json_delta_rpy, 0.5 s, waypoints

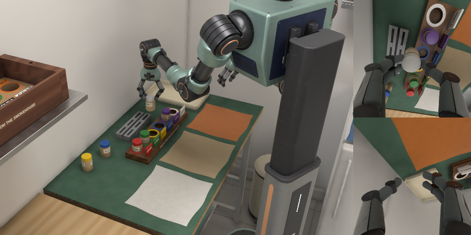R 487 -209 164, 32 4 -95, -11 99 0, 44, tips 0 -31 146, 12 30 146, -12 30 147. L 562 178 166, 0 1 -100, -75 -66 -1, 32, tips 0 24 145, 12 -24 147, -12 -24 146. Base. Camera -822 1067 1106, 67 -50 -54, -59 -81 2

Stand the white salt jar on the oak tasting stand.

{"right": {"position": {"x": -0.7, "y": -0.4, "z": 0.3}, "rotation": {"roll": 0.0, "pitch": -0.1, "yaw": 0.0}, "thumb": {"thumb_x": 0.0, "thumb_y": 0.8, "thumb_z": 0.0}, "index": {"index_x": 0.0, "index_y": 0.5, "index_z": -0.1}, "middle": {"middle_x": 0.0, "middle_y": 0.7, "middle_z": -0.1}}, "left": {"position": {"x": -0.7, "y": -0.4, "z": 0.9}, "rotation": {"roll": 0.0, "pitch": -0.1, "yaw": 0.0}, "grip": 0.13, "thumb": {"thumb_x": 0.0, "thumb_y": -15.2, "thumb_z": -5.2}, "index": {"index_x": 0.0, "index_y": 12.0, "index_z": -3.7}, "middle": {"middle_x": 0.0, "middle_y": 12.7, "middle_z": -3.8}}, "base": {"forward": -6.3, "left": -8.9, "turn_left": -11.5}}
